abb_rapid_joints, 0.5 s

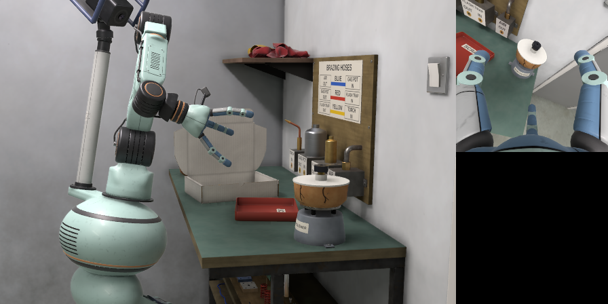R joints 120 9 128 79 81 -38, 8 -429 296, 79 -46 -41, -52 -85 -3, 142, tips 0 -81 147, 70 41 147, -70 41 147. Torso joints 161. Base. Camera -1019 -1563 477, 66 74 -15, 75 -66 0
MoveAbsJ [120.2,9.0,127.6,78.9,80.8,-38.0], vmax, fine, tool0;
g_MoveTo 142.1;
Set_thumb [0.0,-81.3,146.8];
Set_index [70.3,40.5,146.8];
Set_middle [-70.4,40.5,146.8];
Set_torso [160.8];
Set_base [0.0,0.0,0.0];

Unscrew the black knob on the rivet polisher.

MoveAbsJ [109.8,5.4,120.7,71.3,68.6,0.8], vmax, fine, tool0;
g_MoveTo 103.8;
Set_thumb [0.0,-63.2,146.5];
Set_index [49.0,28.3,146.7];
Set_middle [-49.0,28.8,146.7];
Set_base [0.0,-0.1,0.0];
